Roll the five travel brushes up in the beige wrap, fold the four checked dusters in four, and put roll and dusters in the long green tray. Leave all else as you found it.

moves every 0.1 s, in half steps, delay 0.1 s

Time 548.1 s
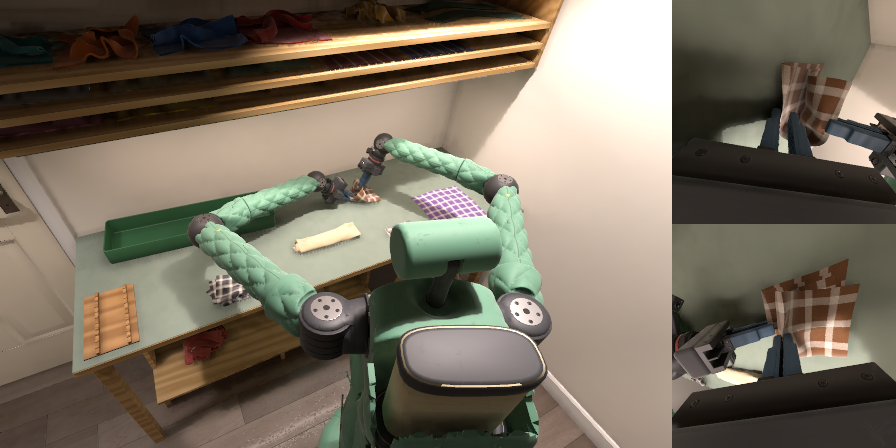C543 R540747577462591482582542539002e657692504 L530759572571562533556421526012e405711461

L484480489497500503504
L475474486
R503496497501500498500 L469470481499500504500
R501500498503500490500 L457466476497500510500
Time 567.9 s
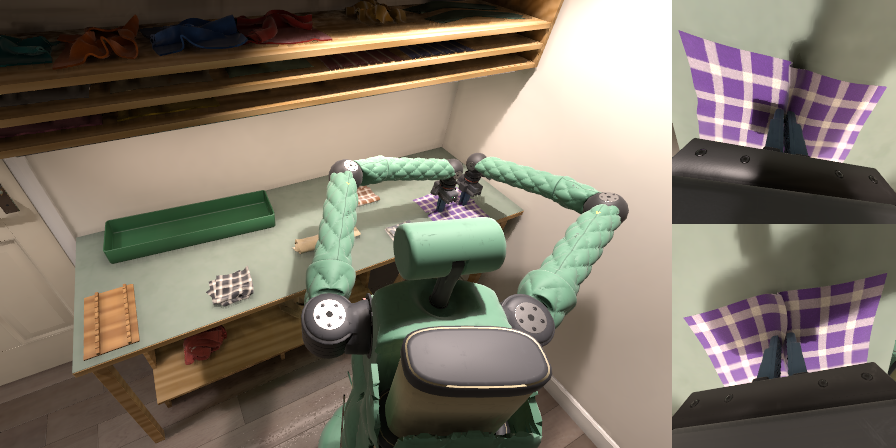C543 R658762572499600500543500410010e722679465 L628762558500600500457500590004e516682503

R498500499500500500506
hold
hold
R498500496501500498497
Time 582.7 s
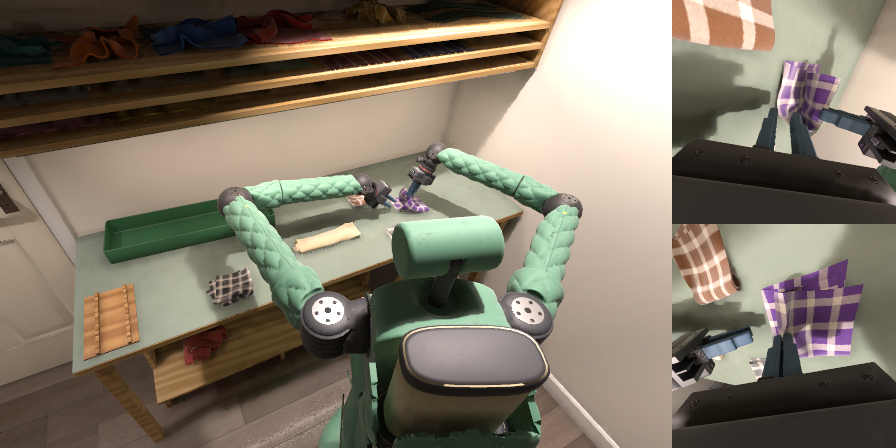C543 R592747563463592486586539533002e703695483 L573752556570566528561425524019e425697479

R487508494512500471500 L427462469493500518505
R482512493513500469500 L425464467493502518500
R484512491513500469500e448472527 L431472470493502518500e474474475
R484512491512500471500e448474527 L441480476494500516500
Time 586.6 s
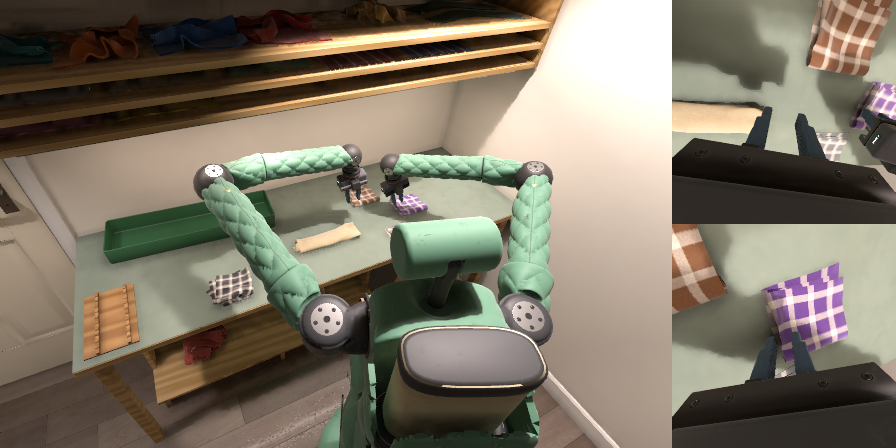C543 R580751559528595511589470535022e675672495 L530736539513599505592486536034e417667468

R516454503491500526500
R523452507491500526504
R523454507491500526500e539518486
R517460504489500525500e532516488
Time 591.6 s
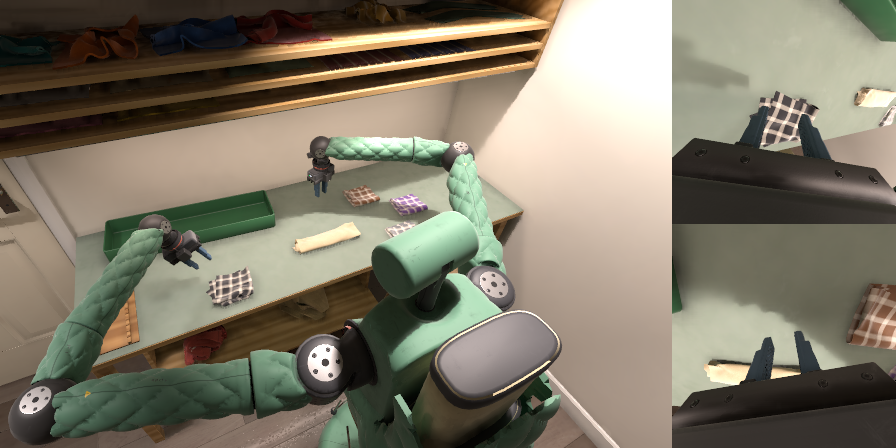C543 R496738550500600500569500572030e621676529 L398741452543588521579452538043e370694316

L467528456509500484500
L471530457506500484500
L473528461507500485500
L476522466509500484500
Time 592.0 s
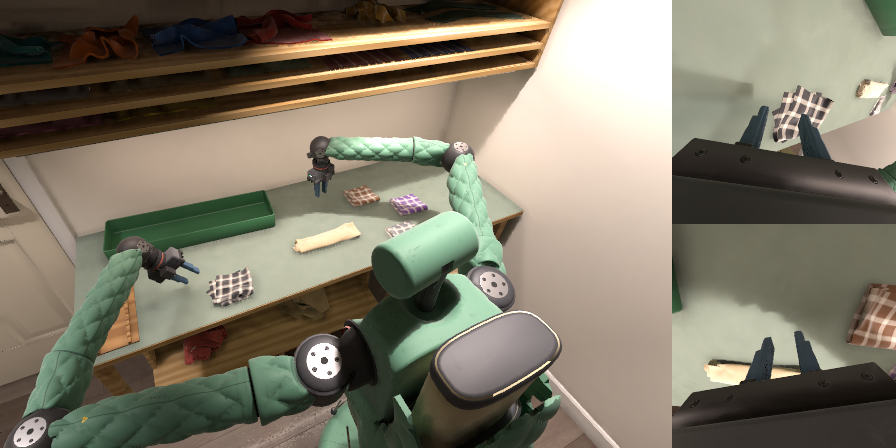C543 R496738550500600500569500572030e621676529 L391748443554580526572440535043e373699304

L482516472507500485500
L490508484505500491500
hold
L503496500
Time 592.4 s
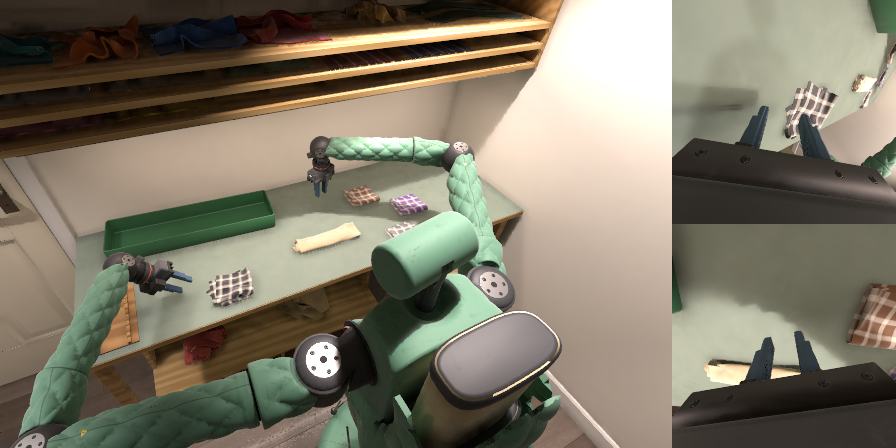C543 R496738550500600500569500572030e621676529 L387751438560574530566433532043e375701297

hold
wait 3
L503496497
hold
hold
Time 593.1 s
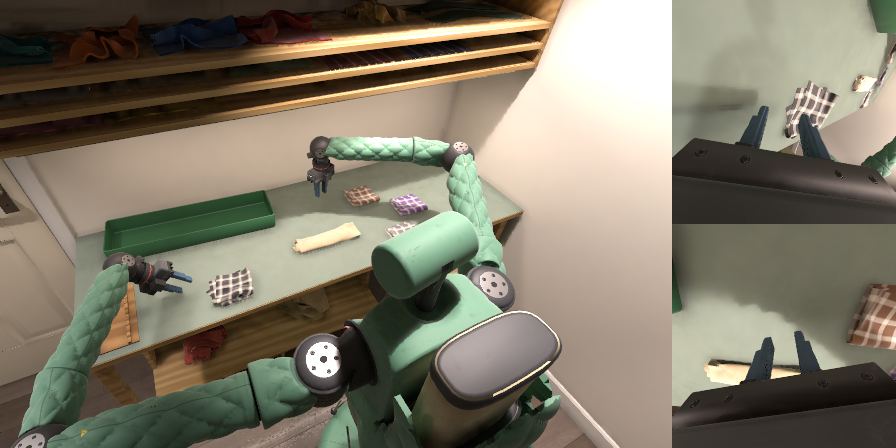C543 R496738550500600500569500572030e621676529 L387751438560574530567433532043e375701297

hold
L510502501492496512493
L520508501485492524484
L526510501481492528500e493490526
L528510501482492530491e492488530
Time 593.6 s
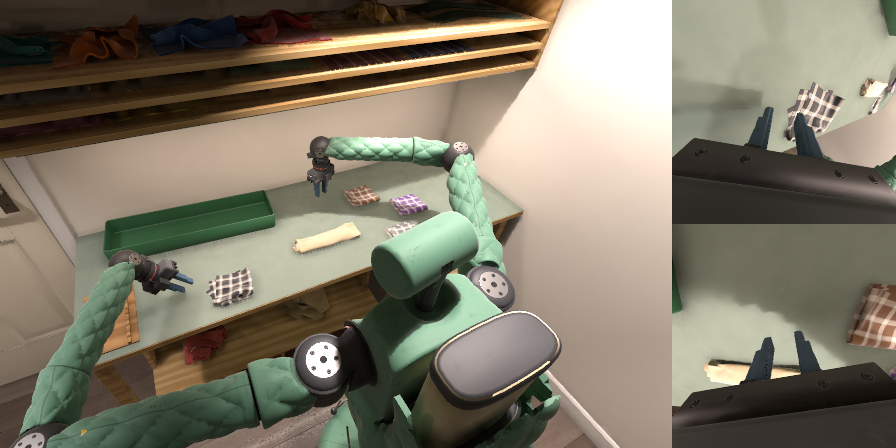C543 R496738550500600500569500572030e621676529 L389753438553581527571441538027e375701298

L530510502484492528500e491488529
L530512502484490528492
L528510501484490528500
L527508499481492528491
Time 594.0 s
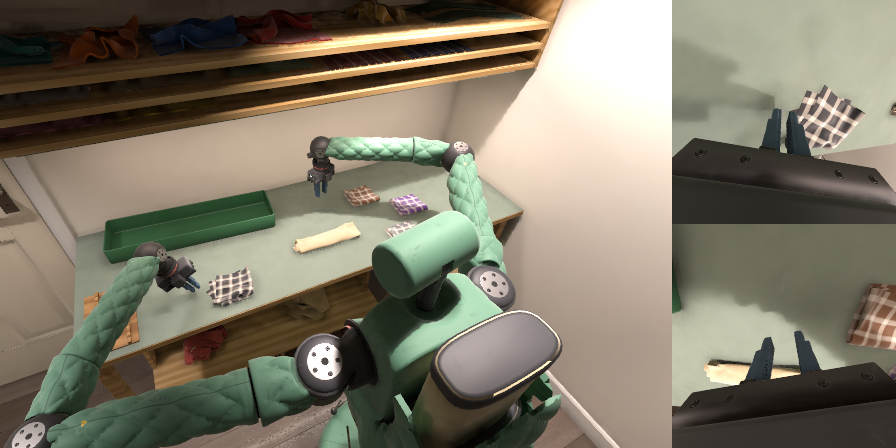C543 R496738550500600500569500572030e621675529 L395756439532593519579463549009e374698302

L523506498482492527500
L518504500485492527500
L511502499491494516500
L506498500498498506500
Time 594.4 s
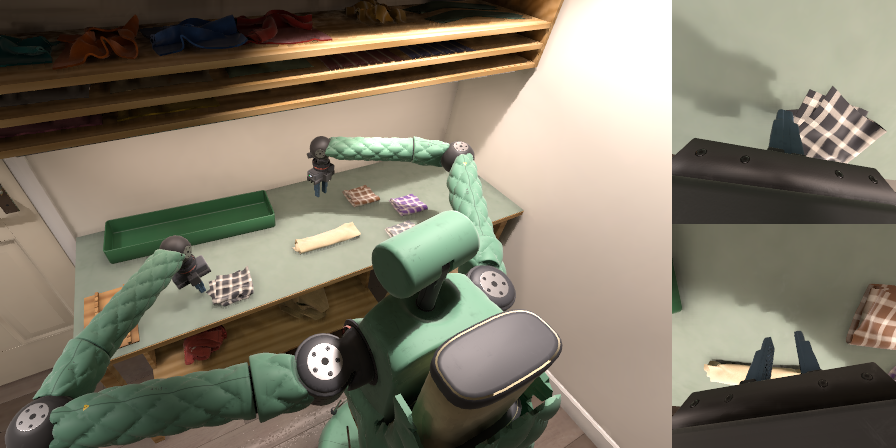C543 R496738550500600500569500572030e621675529 L399758439511599508580486558000e372697310

hold
hold
L504502498497500503500
L506508500495500506500
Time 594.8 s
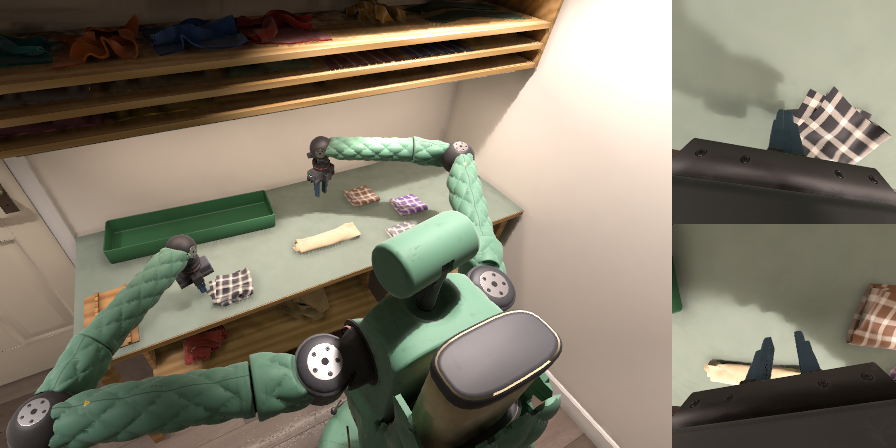C543 R496738550500600500569500572030e621675529 L400758439509599507580489559000e371696311

L507510501493500508500
L507510501493500508500
L508510499493500508500
L506508500496500507500
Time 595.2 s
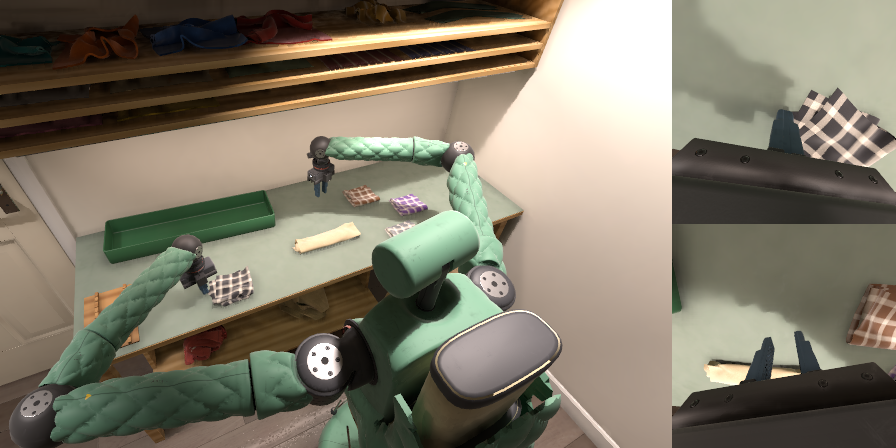C543 R496738550500600500569500572030e621675529 L401761439504600502581496559000e371696314

hold
L503498500499500502500
hold
hold
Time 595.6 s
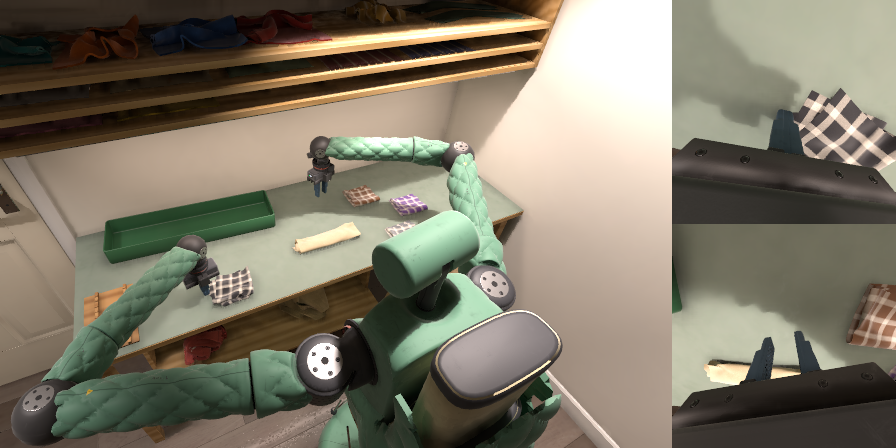C543 R496738550500600500569500572030e621675529 L401762439500600500581500559000e370696316

L500498506500506500500
L498498511500510500500
L494498516500512500500
L493498518500510500500e495490525
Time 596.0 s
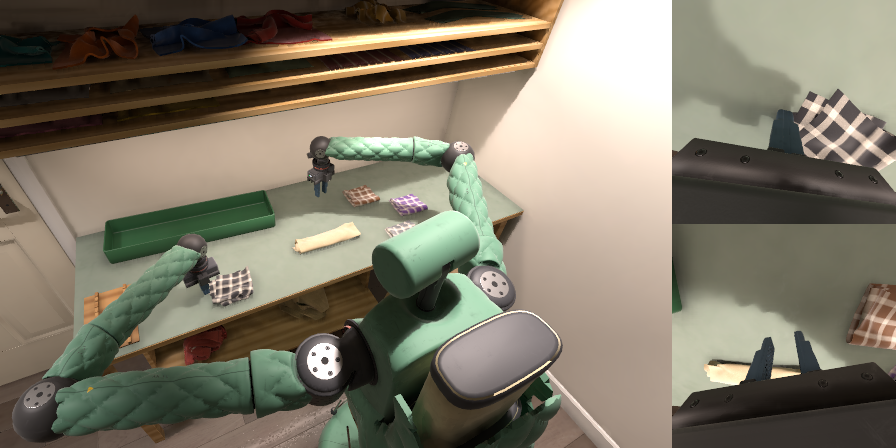C543 R496738550500600500569500572030e621675529 L401762440500600500583500556000e370696318

L493498520502510501500
L492500522502512501500
L492498519500512500500
L493498518500510500500
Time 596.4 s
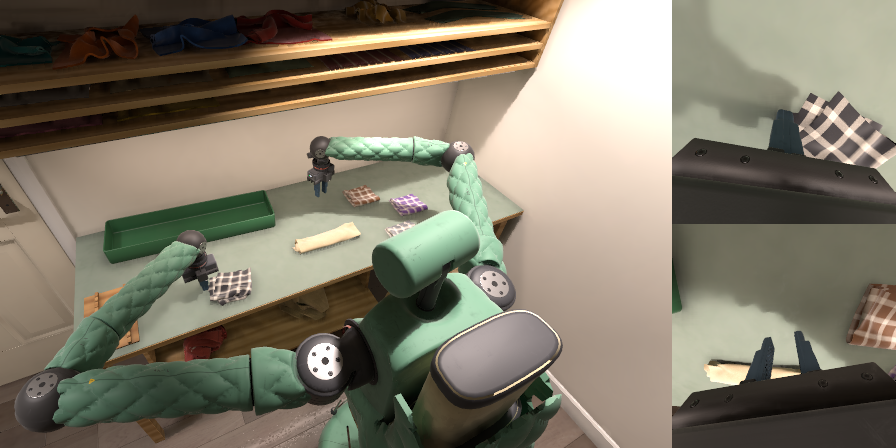C543 R496738550500600500569500572030e621675529 L399762444500600500587500549000e369694322

L495500515500510500500
L497498513502510501500
L498494509502508501500
L499488504500506500500
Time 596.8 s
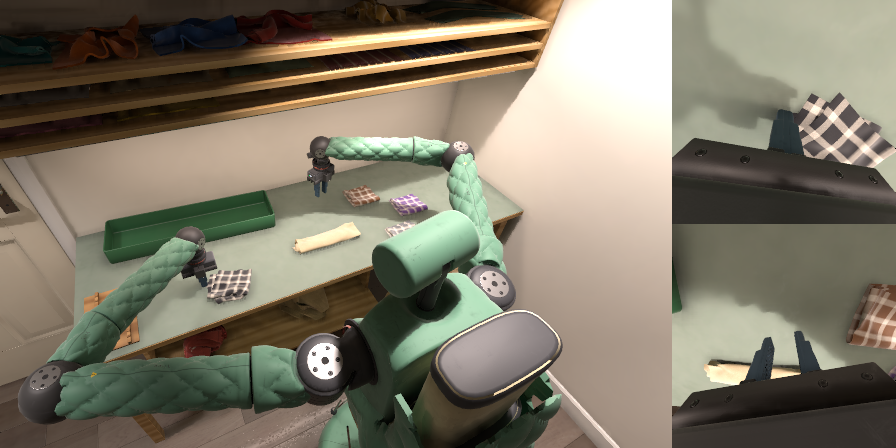C543 R496738550500600500569500572030e621675529 L397762448500600500591500542000e369694325

L502476501
L503470500
L503478500
hold
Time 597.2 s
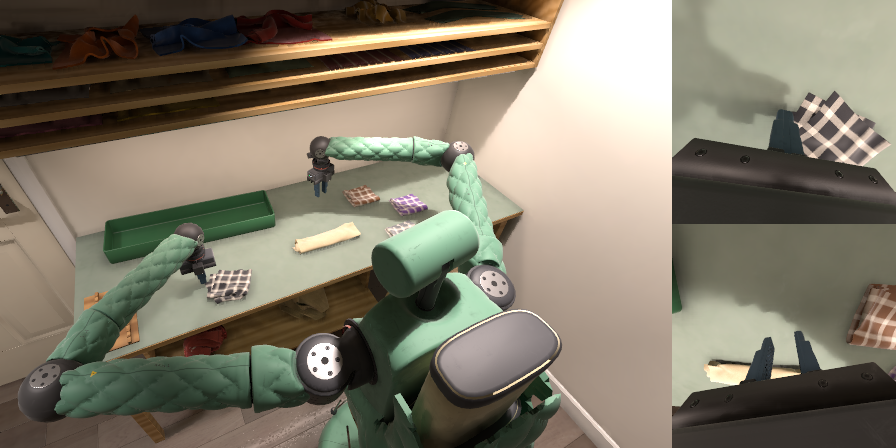C543 R496738550500600500569500572030e621675529 L397759449500600500592500539000e369693325

hold
hold
L508498509500506500500
L516498519500514500500
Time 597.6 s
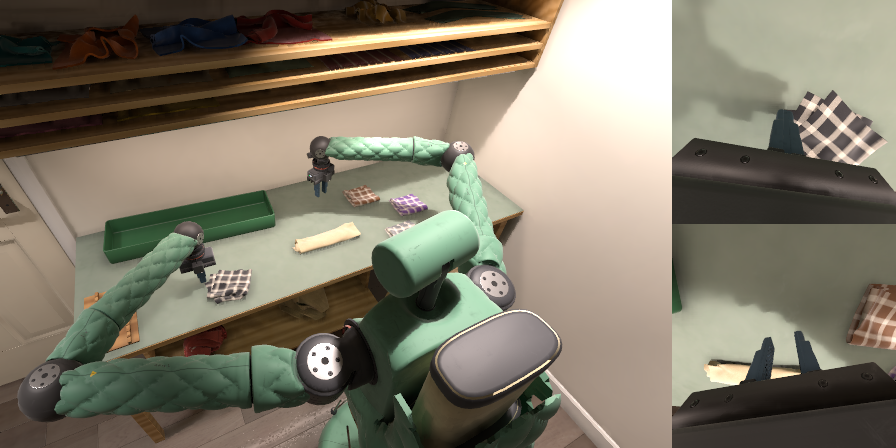C543 R496738550500600500569500572030e621675529 L397758449500600500592500539000e369693325

L518498526500516500500
L518498526502514501500
L516500521502514501500e499490541
L511502515500512500500
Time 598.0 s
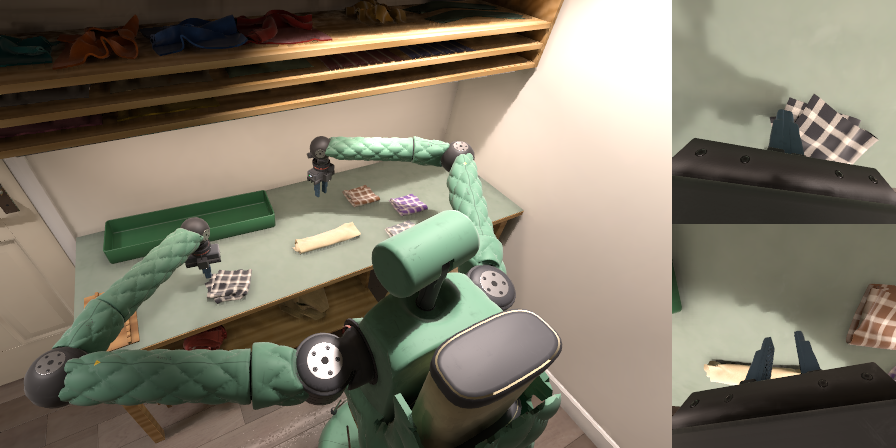C543 R496738550500600500569500572030e621675529 L401759454500600500596500528000e368692332

L509504511500508500500
L509510508500506500500
L506512505500504500500
L505510504
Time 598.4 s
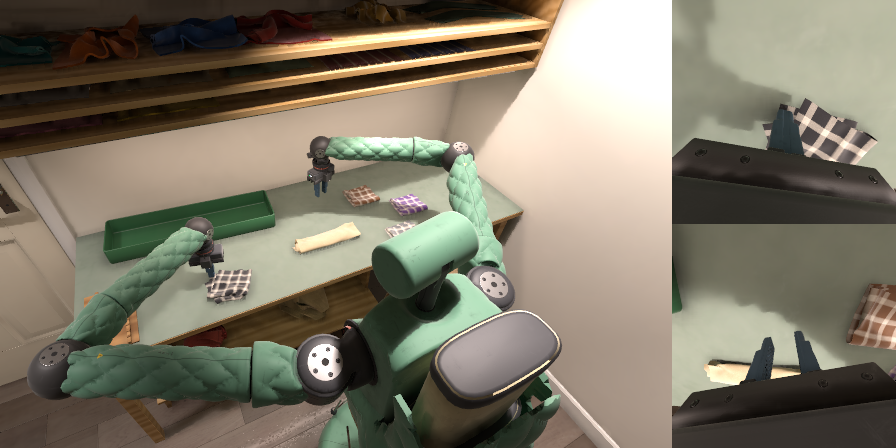C543 R496738550500600500569500572030e621676529 L402761457500600500598500522000e368691335

L504504501500502500500
L503500500
hold
hold
L500498494502494501500
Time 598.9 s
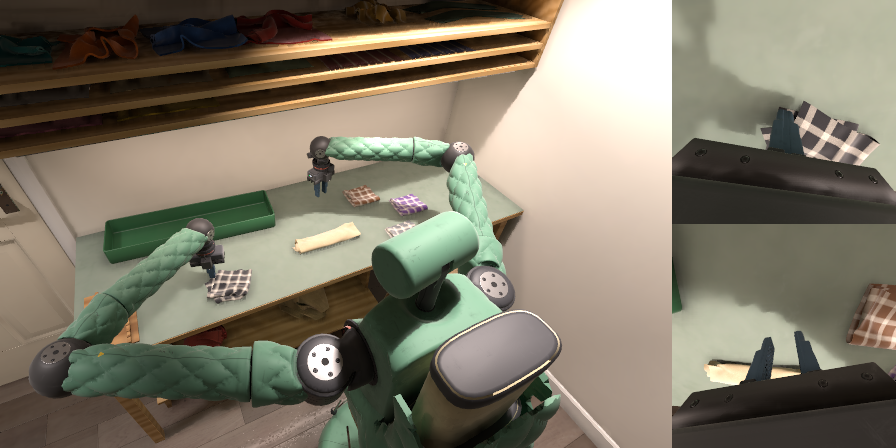C543 R496738550500600500569500572030e621676529 L402762457500600500598500521000e368692336

L499498489502490501500
L497498485500488500500
L496498483500488500500
L494498482500488500500
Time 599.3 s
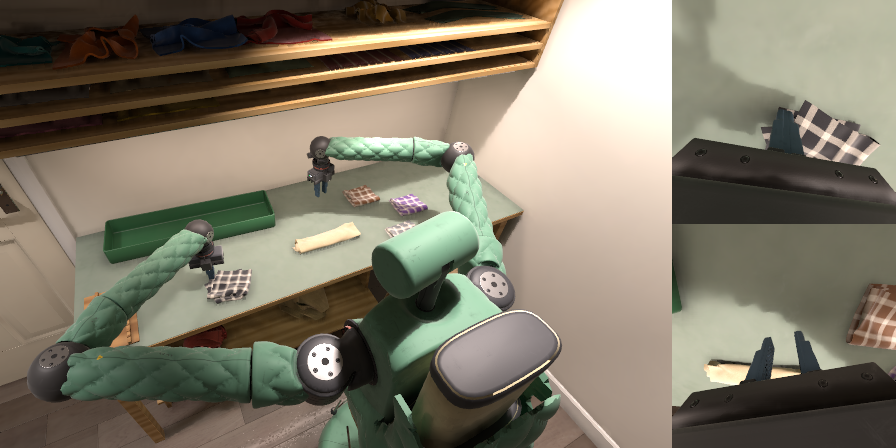C543 R496738550500600500569500572030e621676529 L402762455500600500596500527000e368692334

L496498483500488500500
L496498483499488502500
L496496483499486502500
L497496482500486500500
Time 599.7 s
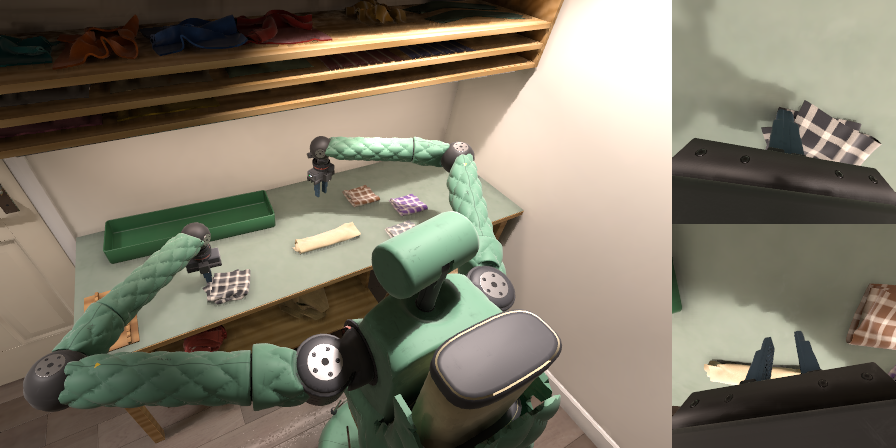C543 R496738550500600500569500572030e621676529 L400762452500600500593500536000e368693330

L497498482500488500500
L499496483500486500500
L499496486500486500500
hold
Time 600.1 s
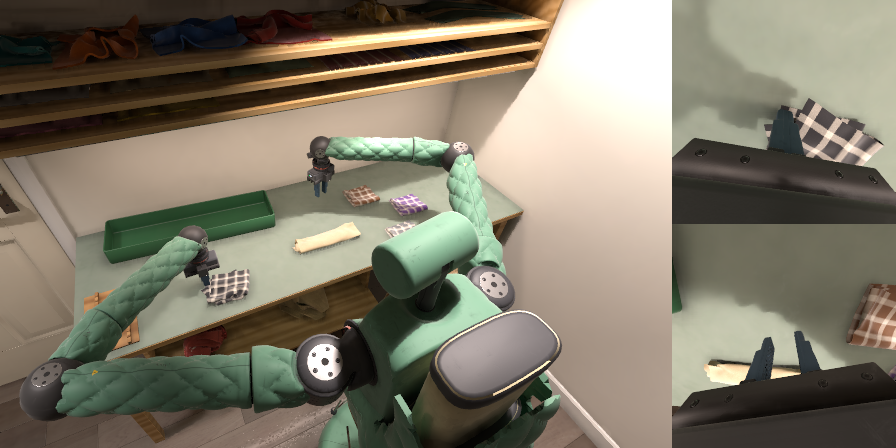C543 R496738550500600500569500572030e621676529 L399762448500600500589500546000e369694326

hold
hold
L498482499500494500514
L494470498500490500509
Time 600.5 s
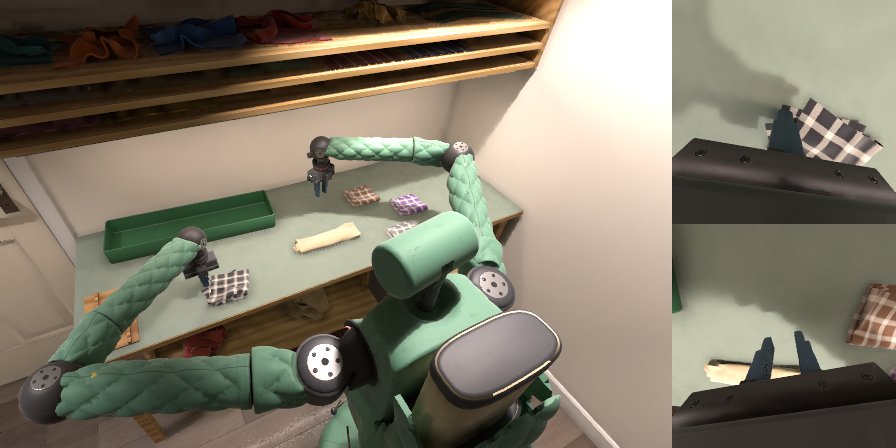C543 R496738550500600500569500572030e621676529 L399762447500600500588500548000e369694325

L493464496500490500500
R503496497500502500500 L491464495500488500500e501488508
R498496493500512500500 L490470497500480500500
R491498489500522500500 L487476494500472500505
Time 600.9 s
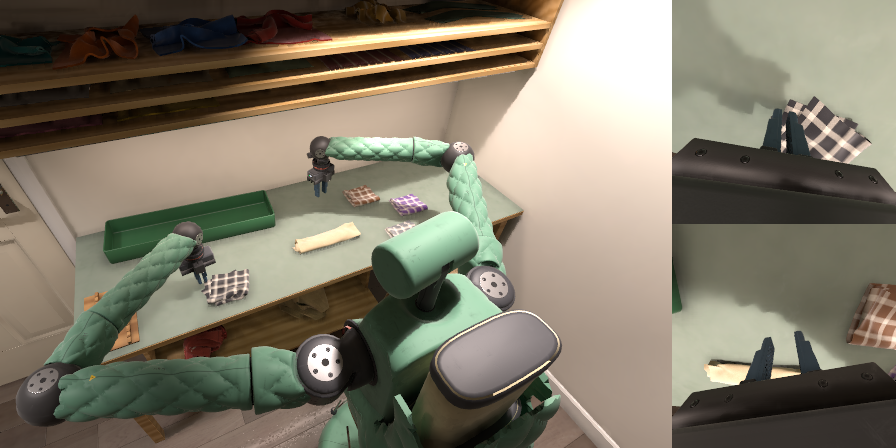C543 R496738550501600500569500572030e621675529 L397756447501600500583499555008e369693323

R483498480500528500500 L484480491499468502500
R474496469500530500503 L481480492499466502508
R464494462502530501500e453490499 L478480492500466500500
R455496454502530501500 L477482490502468501500
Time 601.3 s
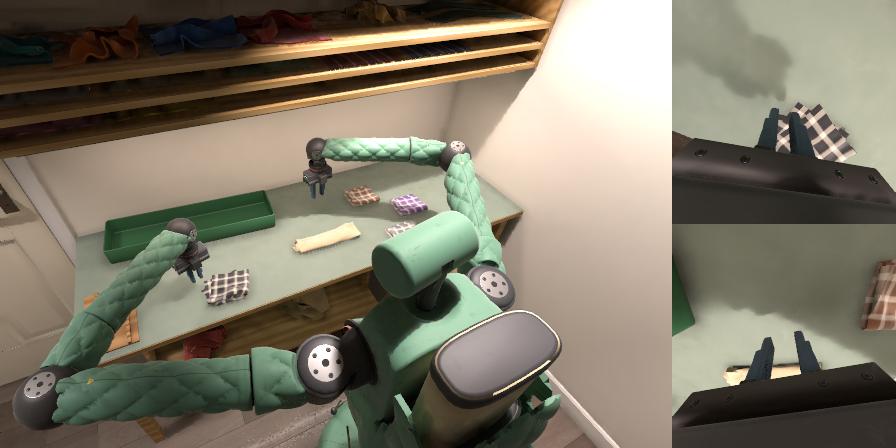C543 R492738546501600500582500557030e617675529 L393752446500600500568500573016e370692321

R449494446500530500500 L475482489502468501500
R444496439500530500500e432496497 L474484488500466500505
R441496436500530500500e429492494 L474484488500468500500
R437494433500530500500e423494492 L474484488500468500500
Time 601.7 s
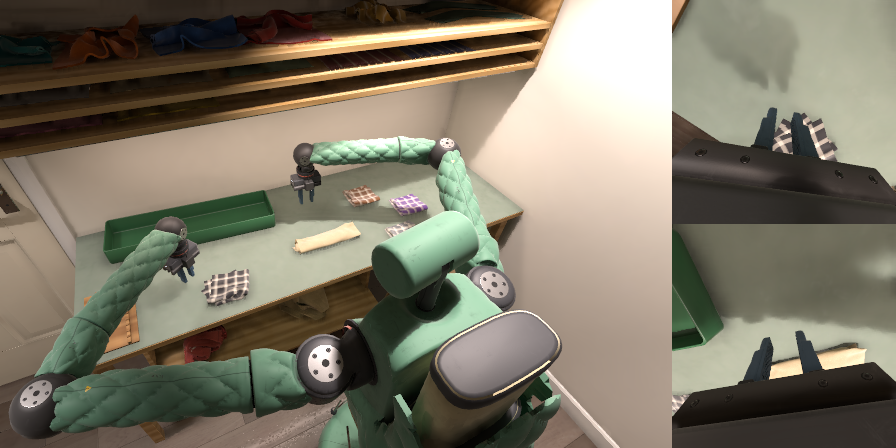C543 R480737534501600500593499536033e606671529 L387749443500600500547499588021e370692318

R432496429499530502500e417498489 L474486488499466502500
R432496429499528502503e417498487 L474488488499466502505
R434494430500528500500e416496484 L474488488500466500500
R436494430502530501500e413496481 L476490488500468500503
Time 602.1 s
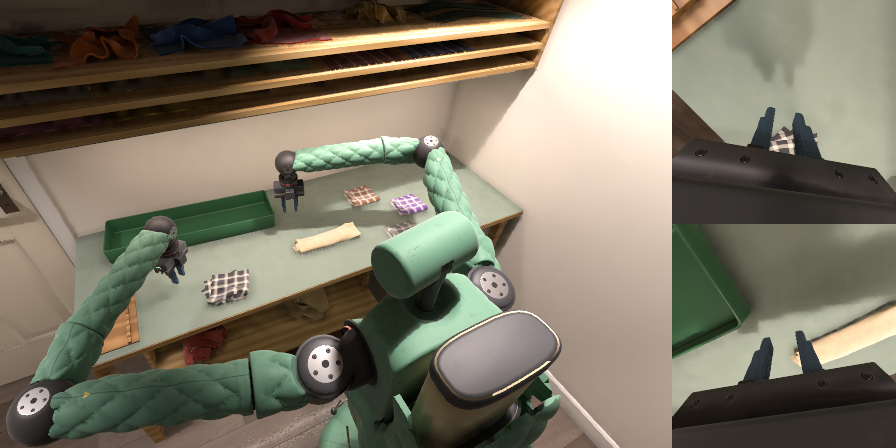C543 R465737519501600500599500514033e591669526 L380746441500600500523500597026e371693315

R438496431502530501500e418498479 L478490489500468500500
R440496435500528500500e422500478 L479492490500468500500
R443496438499526502500e423500476 L481494492500466500500
R450498444499522502500 L484496494499468502500
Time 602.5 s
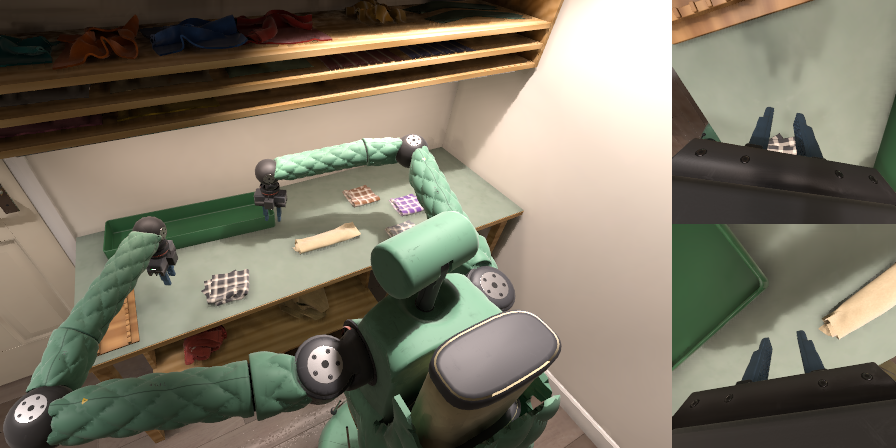C543 R450736505501600500600499492036e575666522 L374745439501600500498500600029e371693312

R473498467500514500500 L493496496500480503500
R495498490
L504494498500500500500
hold
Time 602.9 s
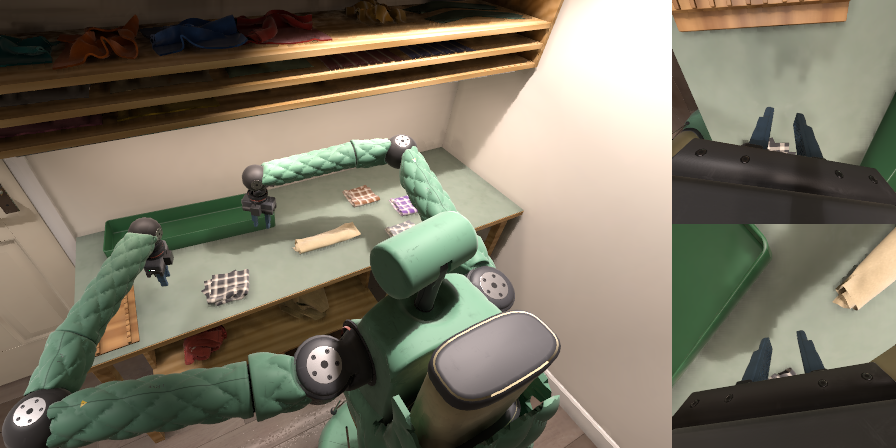C543 R443737497501600500598499481036e567665519 L372745438500600500483500599029e371693311

hold
hold
L501498498
hold
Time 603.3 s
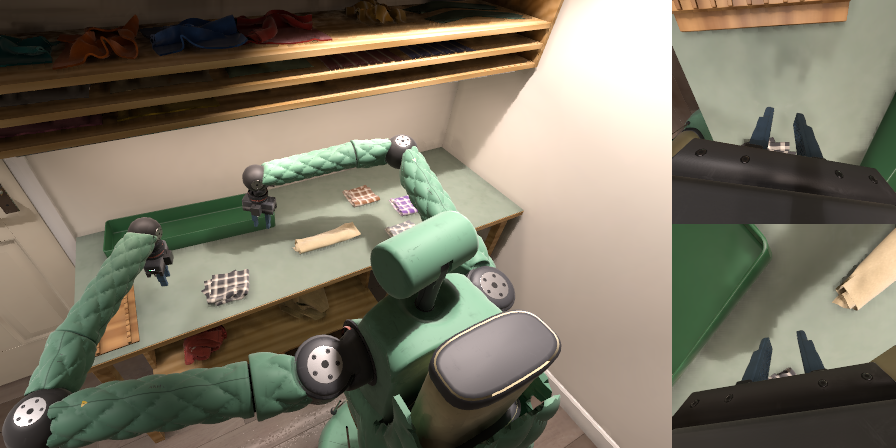C543 R443737497501600500598499481036e567665519 L372745438500600500483500599029e371693311

hold
hold
R478502473502506501500 L495498496500486500503
R453508447502512501500e434510475 L487498494500472500500
R443514435500514500500e420512468 L482500490500468500500
